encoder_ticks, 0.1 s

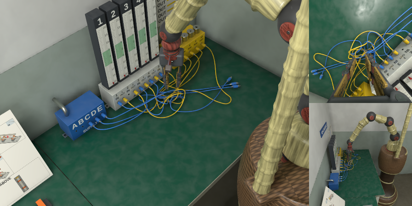R joints -19 31 34 82 -4 29 51, 612 192 119, 6 -1 -100, 48 88 1, 32. Torso joints 330. Base. Camera -396 584 1186, 64 -20 -74, -36 -93 -6
1832,2403,2440,2982,2007,2381,2623,32,330,0,0,2048

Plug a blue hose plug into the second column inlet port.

1872,2385,2452,3002,1987,2377,2751,32,330,0,0,2048
